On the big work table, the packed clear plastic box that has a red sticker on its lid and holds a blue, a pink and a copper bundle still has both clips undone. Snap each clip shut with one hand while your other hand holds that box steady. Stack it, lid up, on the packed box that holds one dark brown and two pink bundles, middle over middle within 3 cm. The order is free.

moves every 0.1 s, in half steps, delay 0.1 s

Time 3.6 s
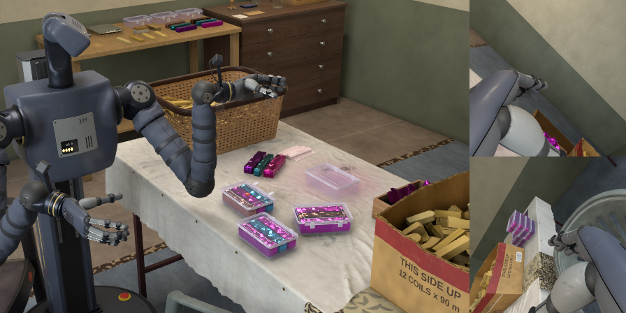C525 R430687578596505526524522406096t515488623i521606624m504606625r487607622l472604602e331740616 L530649694596512474473506404096t515512623i521394624m504394625r487393622l472396602e471726691

hold
R500494500 L500496500
R500482500e500484500 L500482500e500484500
R500466500e499466502 L500466500e499466502
R499454502e500456500 L499454502e500454500
R499446502e504454495 L499446502e505448493
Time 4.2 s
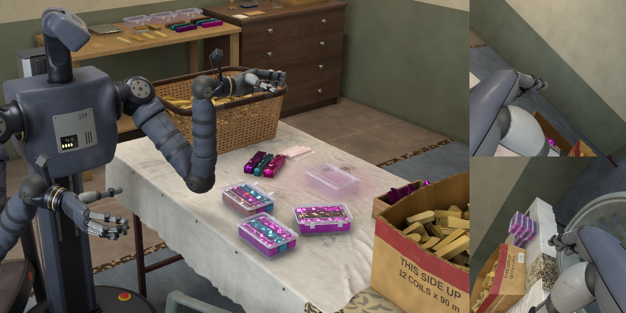C525 R430682578596505526524522406096t515488623i521606624m504606625r487607622l472604602e331737616 L530644694596511474473506404096t515512623i521394624m504394625r487393622l472396602e471722691

R500448500e504454495 L500448500e505450493
R500456500e501456498 L501456498e503456499
R500460500e498460499 L500460500e499460502
R500460500e500460500 L499460502e500460500
R500462500e499460502 L499462502e497462501
